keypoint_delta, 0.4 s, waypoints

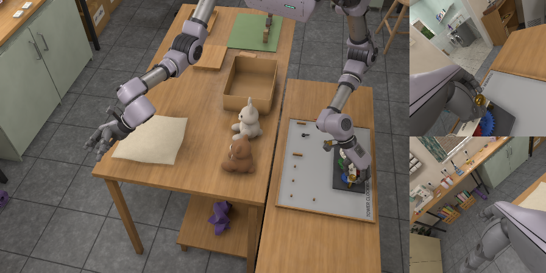R -421 951 810, -55 49 -67, -54 40 74, 96, tips 15 -12 123, 26 105 124, 5 106 125, -16 106 122, -40 102 103. L 473 1214 865, 1 100 -2, -71 2 70, 29, tips 14 -25 124, 22 -69 125, 5 -69 126, -11 -40 66, -27 -38 59. Base. Camera 1305, -5 74 67, 100 6 0

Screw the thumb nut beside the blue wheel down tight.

R500500500t500500500 L498500495485500466522499549t500500500i500501500m500500500r500500500l500500500 B500500500
